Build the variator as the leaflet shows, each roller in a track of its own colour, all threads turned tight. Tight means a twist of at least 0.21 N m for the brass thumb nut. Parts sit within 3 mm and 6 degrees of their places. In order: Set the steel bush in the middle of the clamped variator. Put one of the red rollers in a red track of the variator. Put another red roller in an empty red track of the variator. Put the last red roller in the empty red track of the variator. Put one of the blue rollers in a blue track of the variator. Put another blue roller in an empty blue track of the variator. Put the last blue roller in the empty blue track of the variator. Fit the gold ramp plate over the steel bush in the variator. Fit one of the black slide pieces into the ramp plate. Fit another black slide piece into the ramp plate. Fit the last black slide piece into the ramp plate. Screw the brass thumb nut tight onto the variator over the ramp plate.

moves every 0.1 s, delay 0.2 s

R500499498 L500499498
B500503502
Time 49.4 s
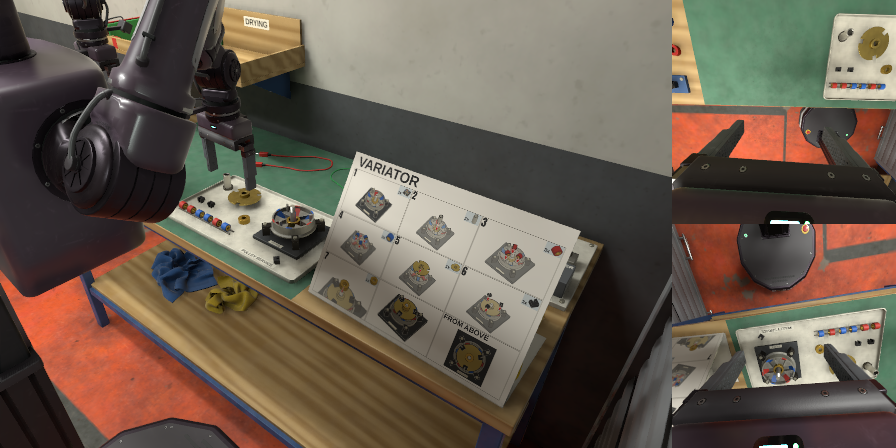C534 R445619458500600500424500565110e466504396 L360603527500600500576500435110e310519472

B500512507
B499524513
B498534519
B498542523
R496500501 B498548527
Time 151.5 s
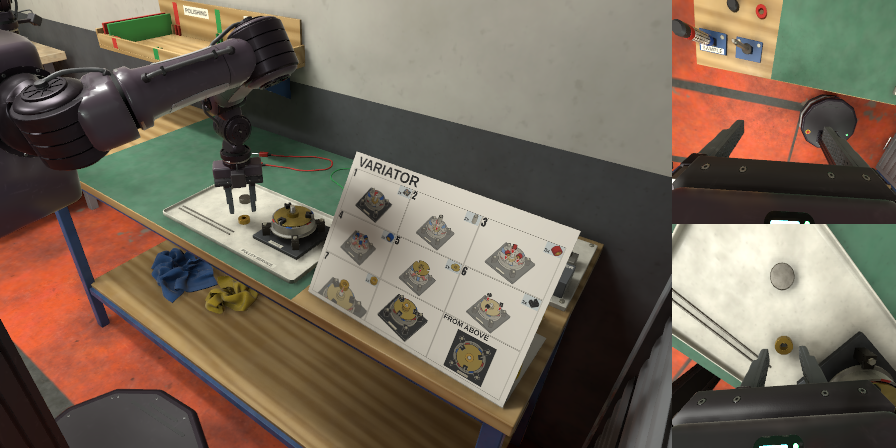C534 R441661494500600500598500521041e469552437 L299603545500600500586500449110e259519482

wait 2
R501506498500504500500
R501513498500506500500
R500515498500504500500
R500513499
R500508499
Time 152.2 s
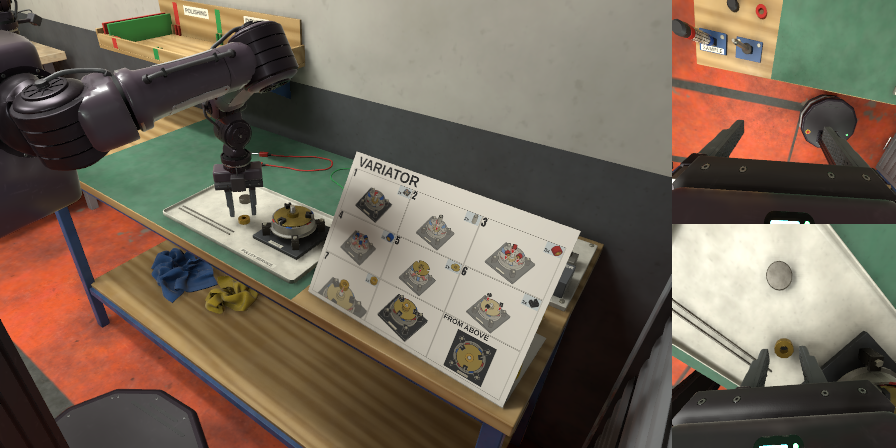C534 R441664494500600500599500516041e469555438 L299603545500600500586500449110e259519482

hold
hold
R500500498500500500460
hold
hold
hold
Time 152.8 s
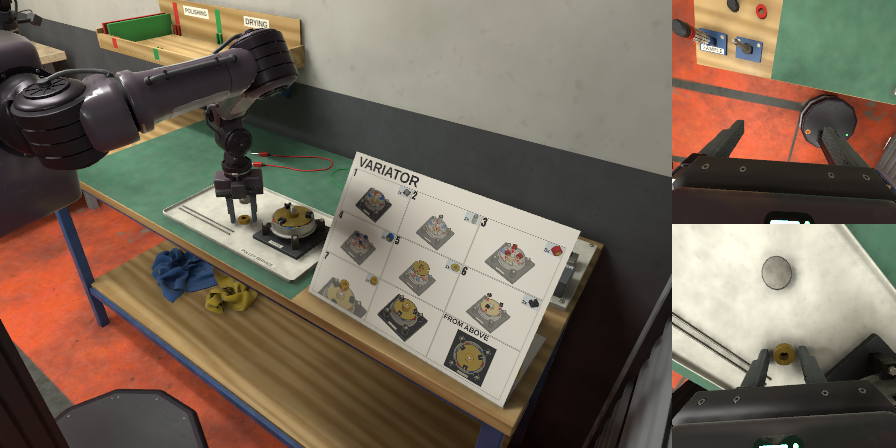C534 R441668494501600500599499514041e468557439 L299603545500600500586500449110e259519482

R500499499
hold
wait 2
R501490499500498500500
R503479498500494500500
R509469494500482500500
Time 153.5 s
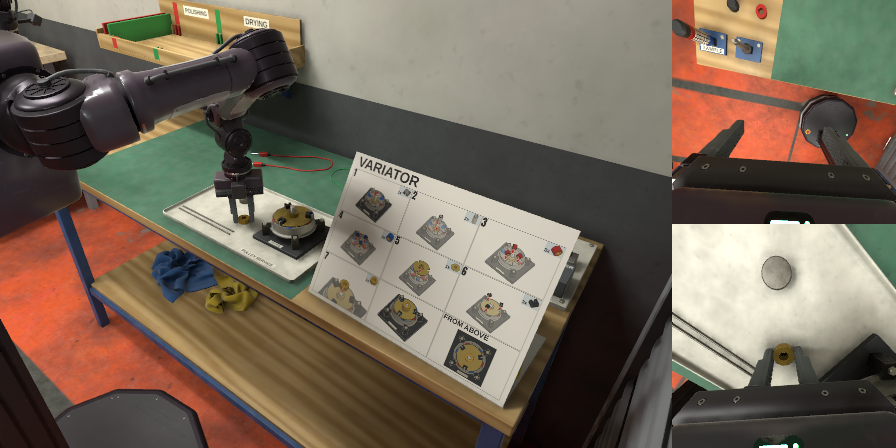C534 R441668494501600500599499514029e468557439 L299603545500600500586500449110e259519482

R517465490500470501500
R526466486500463501500e509480475
R534471483500459500500e512489470
R538477481500458500500e512495469
R540483481500459500500e512502470
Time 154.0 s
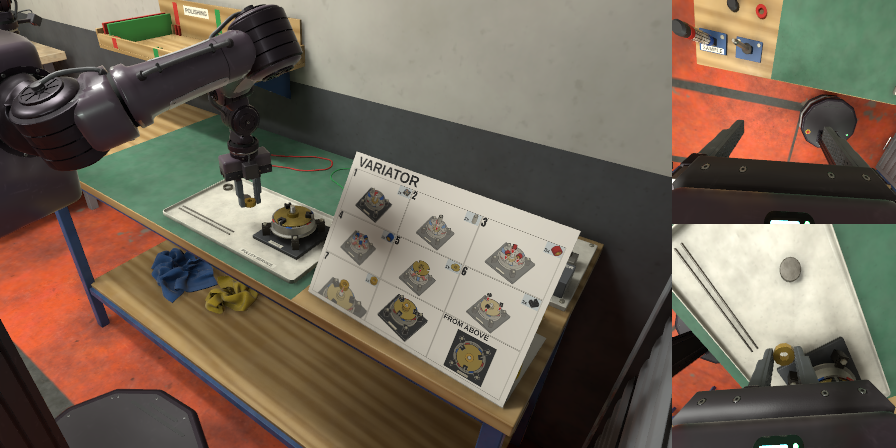C534 R448652491500600500585500553029e472547430 L299603545500600500586500449110e259519482

R538489481500463500500e509502474
R534493482500468500500
R526497486500479499500
R517501491500490499500
R508502495499496500500
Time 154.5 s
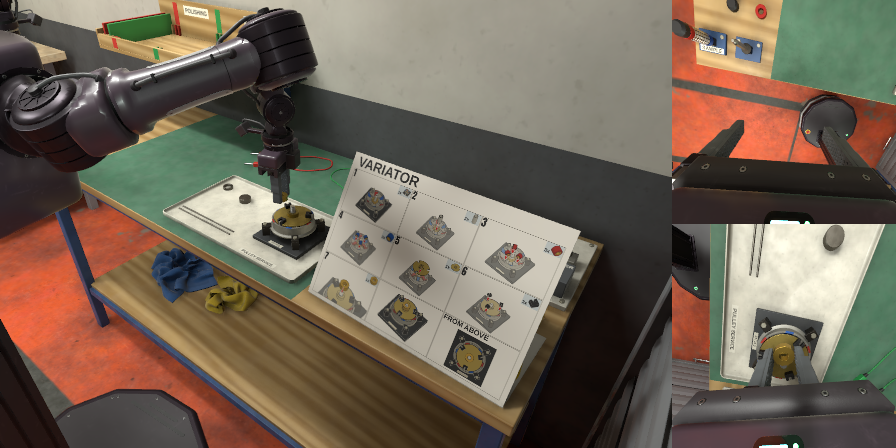C534 R468644481500600501529500596029e478545413 L299603545500600500586500449110e259519482

R503500498
hold
hold
R499504499
R499508498
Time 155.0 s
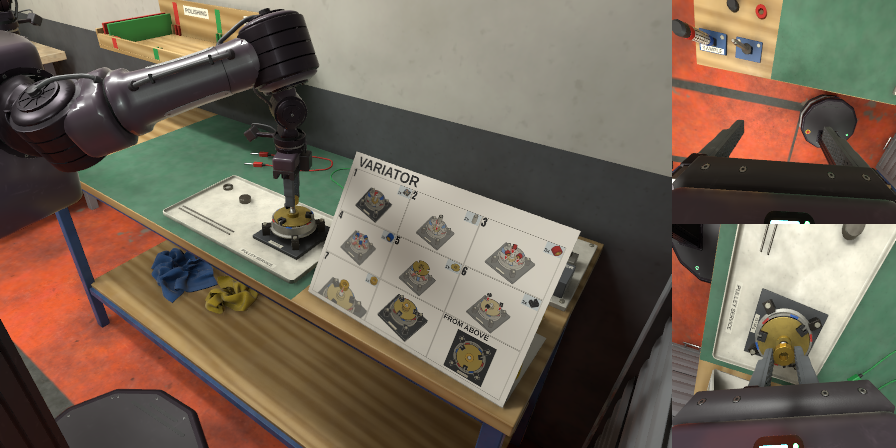C534 R473645479500600500519500598029e478545411 L299603545500600500586500449110e259519482

R500510498
R500509499
hold
hold
hold
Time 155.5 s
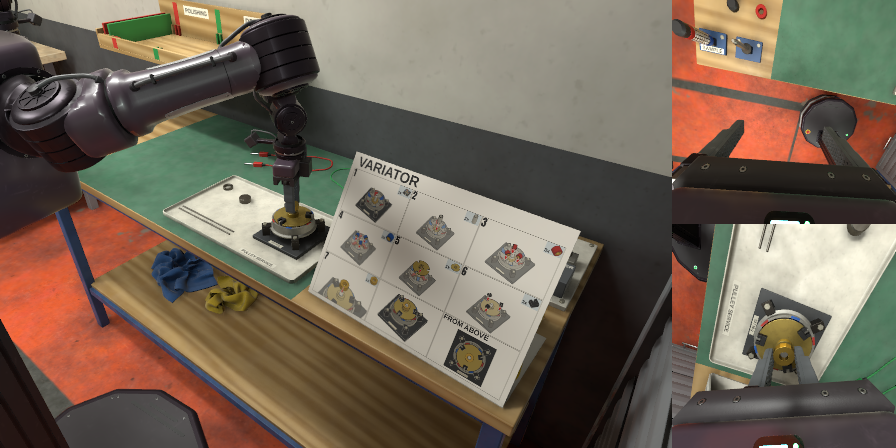C534 R473649479500600500519500598029e478547412 L299603545500600500586500449110e259519482

R499500499500525500500
R499500499500550500500
R499500499500558500500
R500500499500558499500e502507499
R500500499500558499500
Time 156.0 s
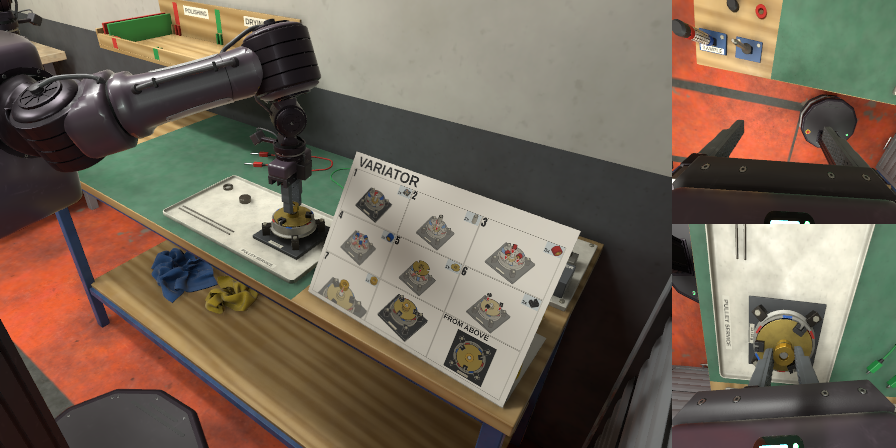C534 R473649479500600500553500585029e479549412 L299603545500600500586500449110e259519482

R500500499500559500500
R500500499500559500500
R500500499500559499500e501507501
R500500499500559499500
R500500499500559500500
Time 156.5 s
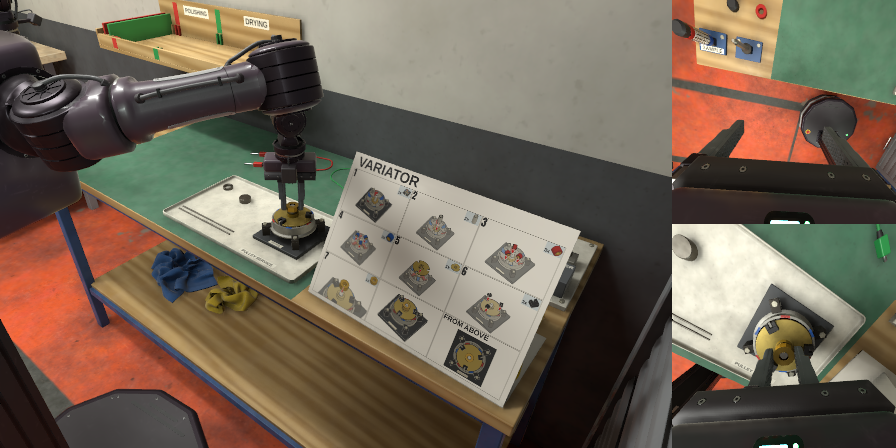C534 R473649479500600500599500489029e480554410 L299603545500600500586500449110e259519482

R500500499500558500500e499500504
R500500499500558499500e498495506
R500500499500559499500
R500499499499559500500e499500505
R500499499499559500500e499499505
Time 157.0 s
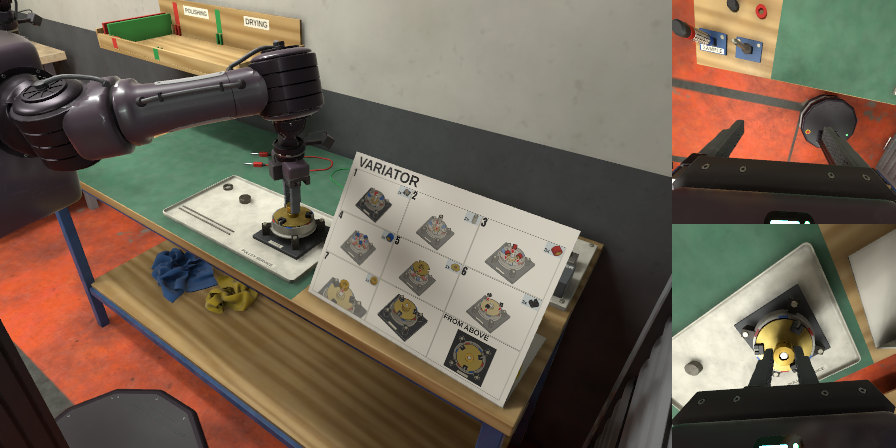C534 R473649479500600500534500406029e481556410 L299603545500600500586500449110e259519482

R500499499500558500500
R500499499500558500500e499498503
R500499499499559500500
R500499498499559500500e500502502
R500499498500559500500e499498503
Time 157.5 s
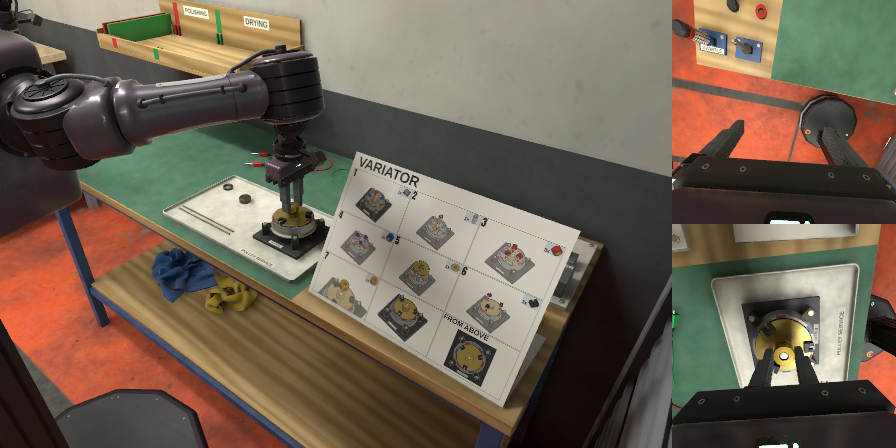C534 R473649479500600500431500428029e481556410 L299603545500600500586500449110e259519482

R500499498500559500500
R500499498500558500500e500503502
R499499499500558500500
R499499499500555500500
R499499499500534500500
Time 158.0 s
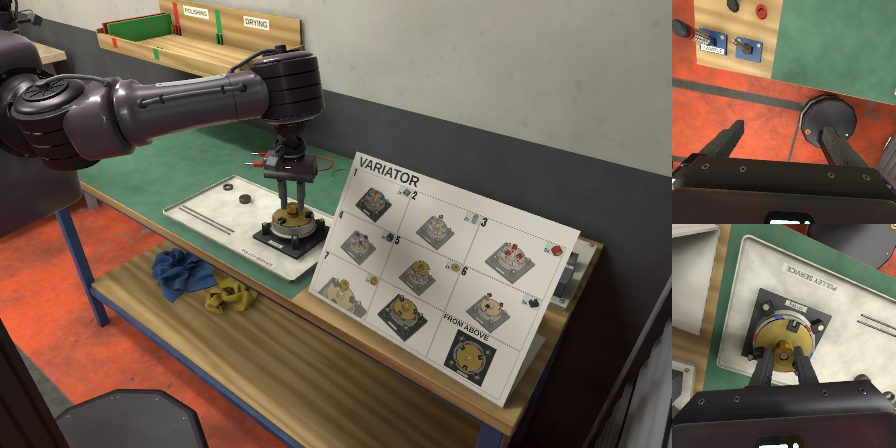C534 R473649479500600500405500531029e481557409 L299603545500600500586500449110e259519482

R499499498500512500500
hold
hold
R499499499500499500510
R499499499500499500507
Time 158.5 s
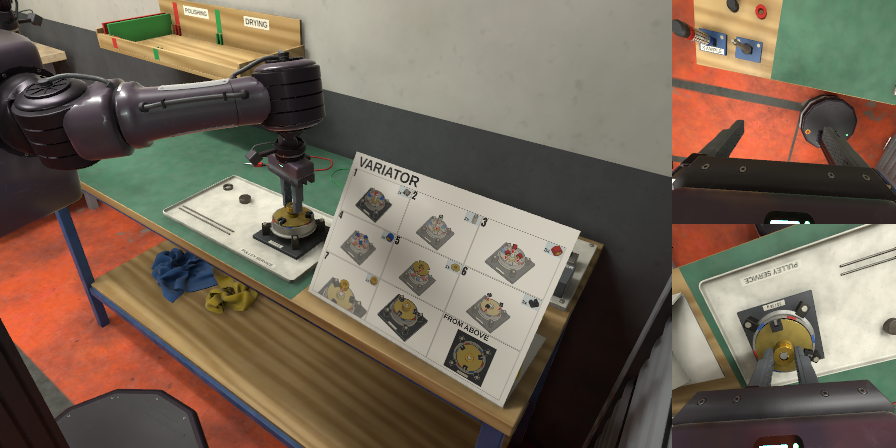C534 R473649479500600500434500575029e481559409 L299603545500600500586500449110e259518482

hold
R499499499500500500500
hold
hold
R500500499500496500500
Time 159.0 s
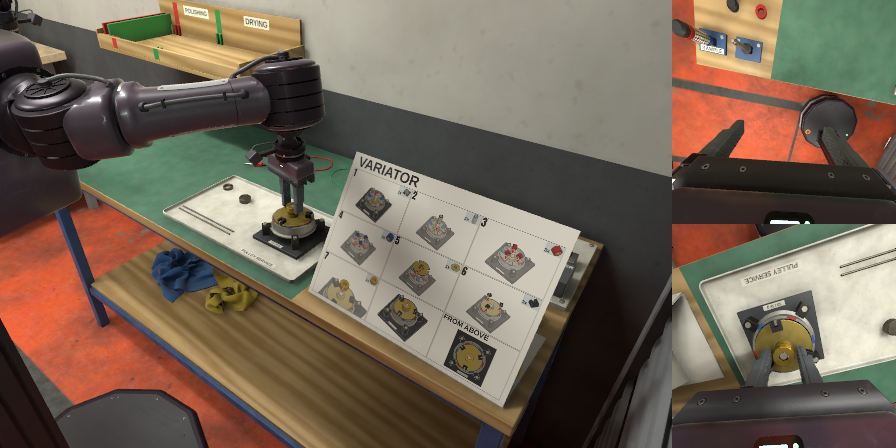C534 R473649479500600500433500575036e481559409 L299603545500600500586500449110e259518482

R501500498500476500500e499496503
R501500498500454500500
R500499499500445500500e498492505
R499499499500443500500
R499499500500443500500
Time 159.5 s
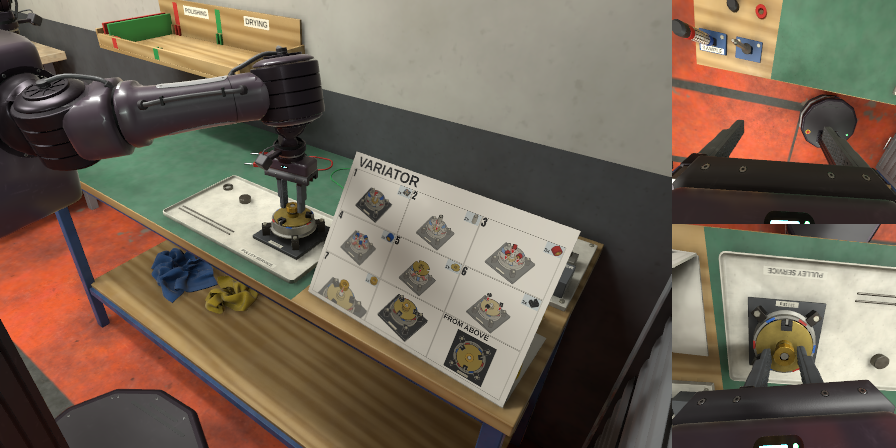C534 R473649479500600500407500536036e481558409 L299603545500600500586500449110e259519482

R500499499500443500500e498491505
R500499498500443500500
R500499499500443500500
R500500499500442500500e497492506
R500500499500443500500
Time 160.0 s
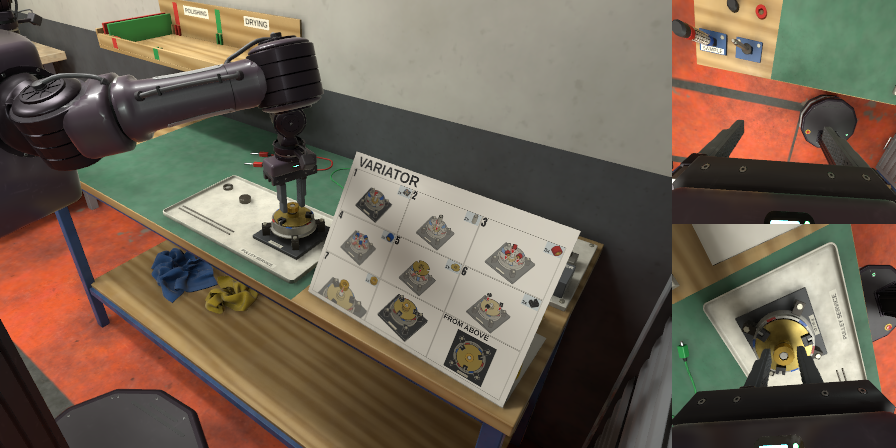C534 R473649479500600500425500434036e480553411 L299603545500600500586500449110e259518482

R500499499500443500500
R500499499500443501500
R500499498500443501500
R500499499501443500500e500500501
R500500499501443500500e501505500
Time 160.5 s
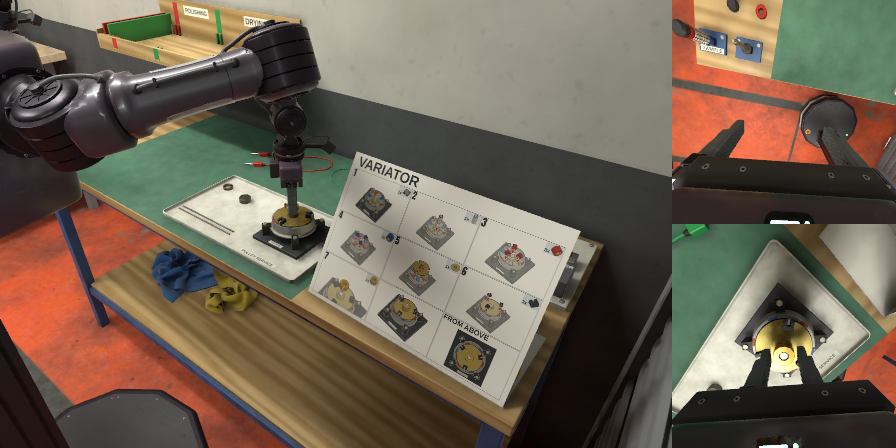C534 R473649479500600499523499403036e479549412 L299603545500600500586500449110e259519482

R500500499500443500500
R500499499500442500500e500501502
R500499499500442500500
R500500498500443500500e500501501
R500499499500443500500
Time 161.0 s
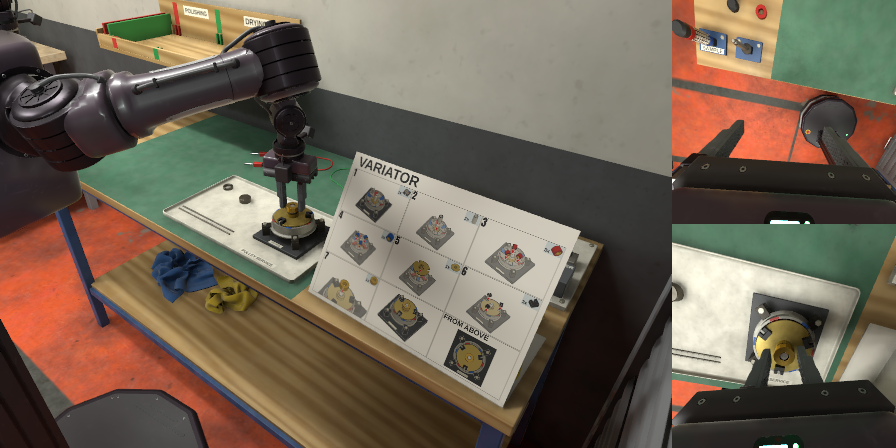C534 R473649479500600500597500476036e479549412 L299603545500600500586500449110e259519482

R500500499500443501500
R499499499500443501500e500502502
R500499499500443500500
R500500499501447500465
R500500499501467500500
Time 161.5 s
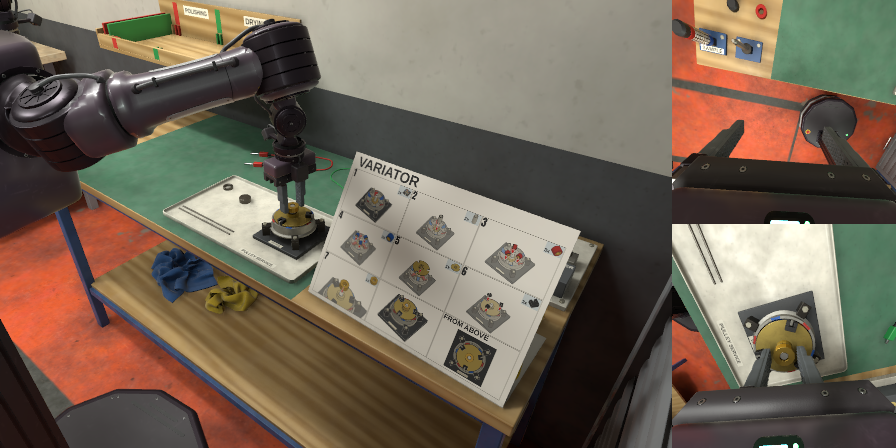C534 R473649479500600500566500575036e479549412 L299603545500600500586500449110e259519482

R500499498500488500500
R500499499
hold
hold
R500500499500505500500
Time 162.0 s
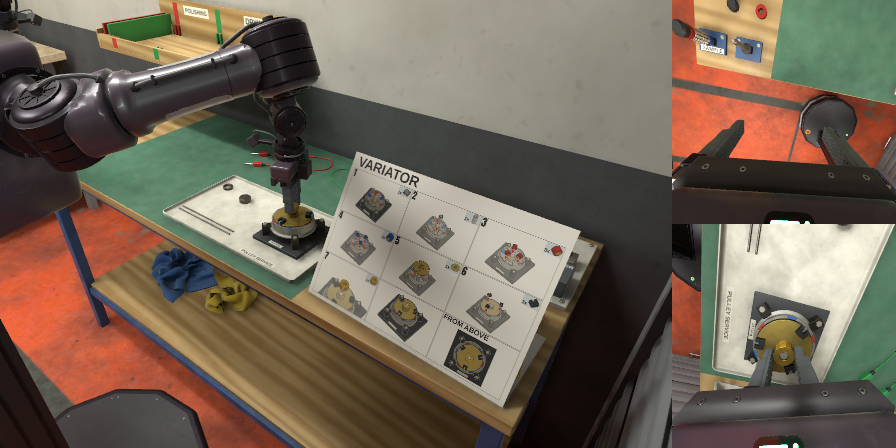C534 R473649479500600500531500595029e479548412 L299603545500600500586500449110e259519482

R500500499500525500500
R500500499500546500500
R500500499500555500500
R500500499500557500500
R500500499500557500500
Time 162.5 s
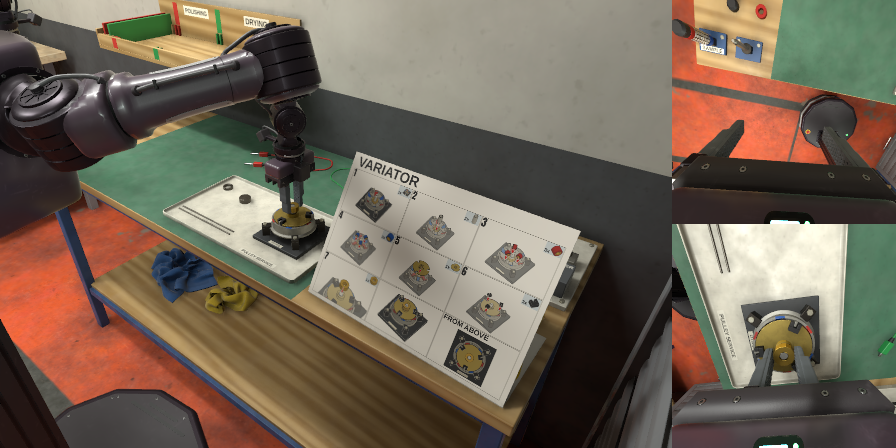C534 R473649479500600500571500571029e479550411 L299603545500600500586500449110e259519482

R500500499500557500500e501506501
R500500499500557500500
R500500499500557500500
R500500499500557500500
R500500499500558500500e500504502
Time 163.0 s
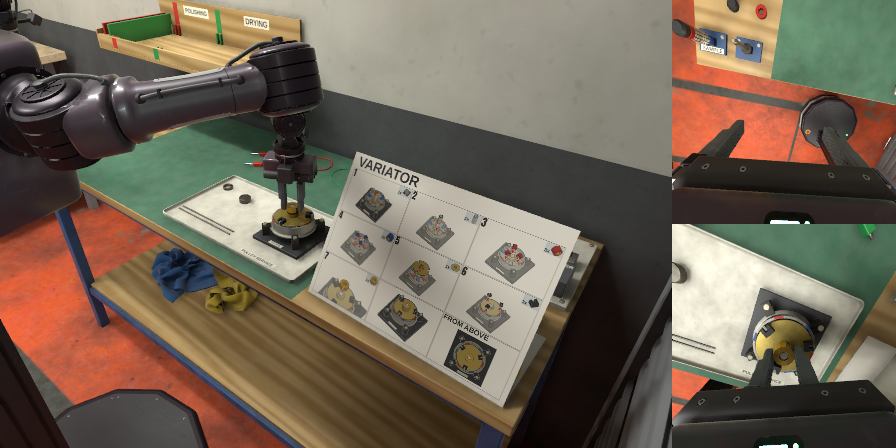C534 R473649479500600500596500470029e480554410 L299603545500600500586500449110e259518482

R500500499500558500500e499497503
R500500499500557500500
R500500499500557500500e500503502
R500500499500557500500e499496503
R500500499500557500500
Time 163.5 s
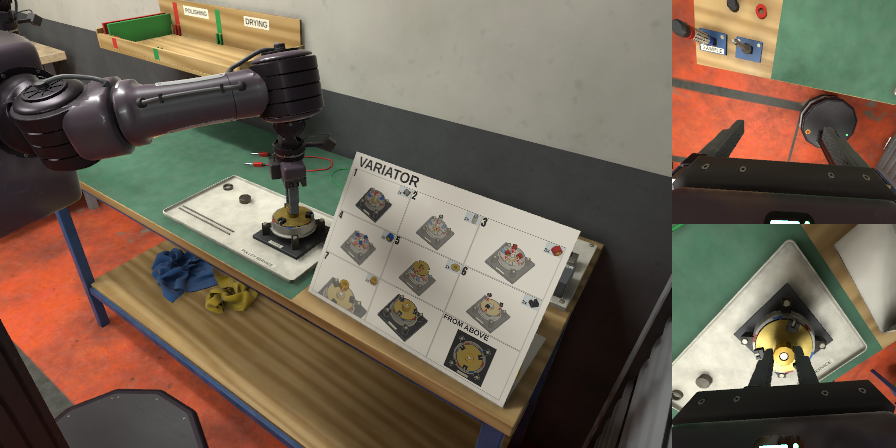C534 R473649479500600500518500402029e481556410 L299603545500600500586500449110e259519482

R500500499500558500500e500503502
R500500499500558500500e499499504
R500500499500557500500
R500500499500557500500e500503502
R500500499500557500500e499498503
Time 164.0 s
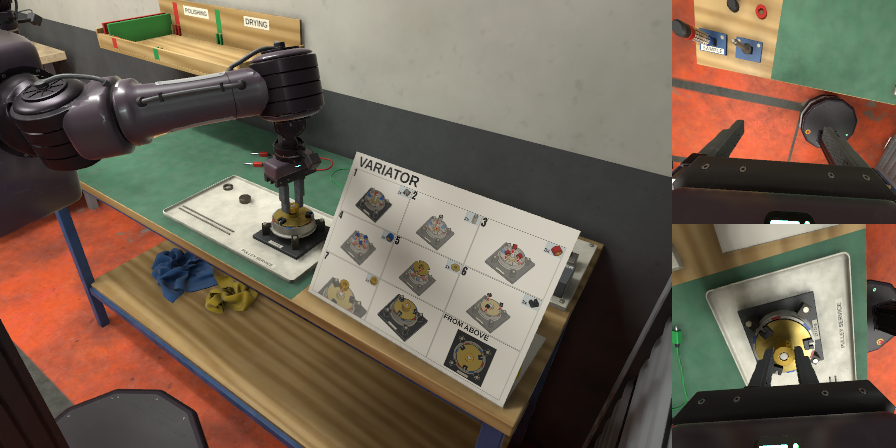C534 R473649479500600500421500439029e481556410 L299603545500600500586500449110e259519482

R500500499500557500500
R500500499500557500500e500504502
R500500499500558500500e499498504
R500500499500554500500
R500500499500533500500
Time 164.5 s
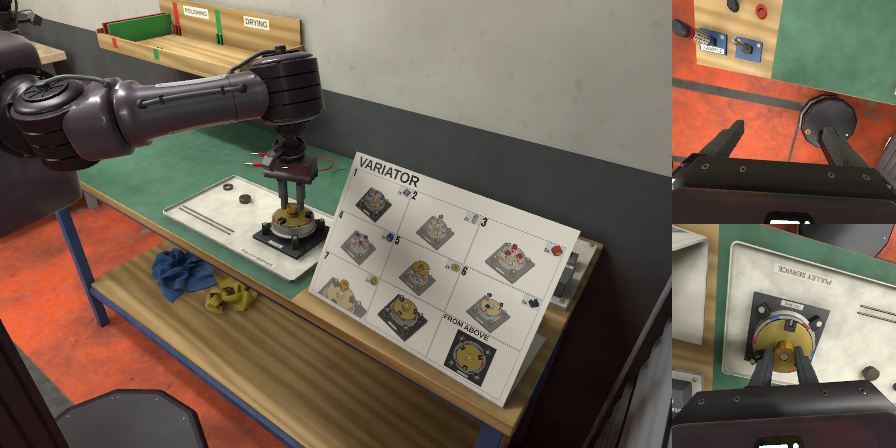C534 R473649479500600500409500542029e481557410 L299603545500600500586500449110e259519482

hold
R500500499500502500500
hold
hold
R500500499500500500510
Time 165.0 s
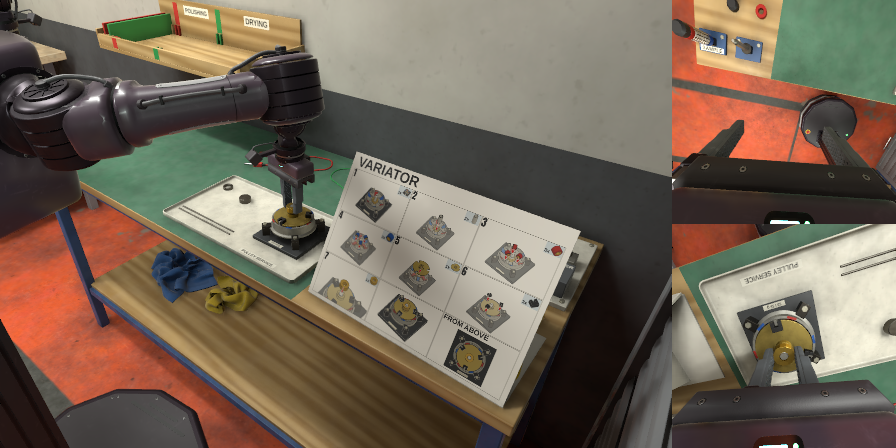C534 R473649479500600500434500575029e481557409 L299603545500600500586500449110e259519482

R500500499500500500507
hold
hold
R499499499500496500500e499496503
R499499498500475500500e498493505
R500499499500454500500
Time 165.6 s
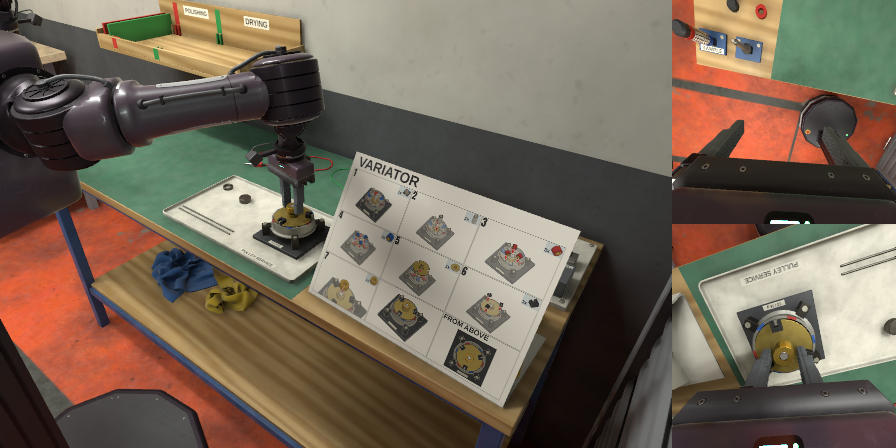C534 R473650479500600500433500574036e481557410 L299603545500600500586500449110e259519482

R500499499500445500500
R500499499500443500500e498492504
R500500499500443500500
R500499499500443500500
R499499499500443501500e497491506
